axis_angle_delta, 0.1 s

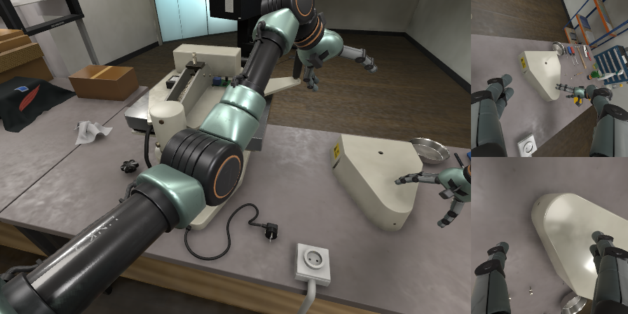R 674 -413 118, 24 24 -94, 66 67 34, 126, tips 0 -75 146, 12 74 147, -12 74 147. L 734 -104 435, 45 -60 -66, -34 -80 50, 117, tips 0 68 146, 12 -66 147, -12 -66 147. Camera 138 17 659, 73 17 -66, 22 -97 0

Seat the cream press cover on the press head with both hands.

right position: 0.0 0.2 -3.1; index: 0.0 0.0 0.0; middle: 0.0 0.0 0.0
left position: 0.0 0.0 0.0; gripper: 11.7; thumb: 0.0 0.0 0.0; index: 0.0 0.0 0.0; middle: 0.0 0.0 0.0
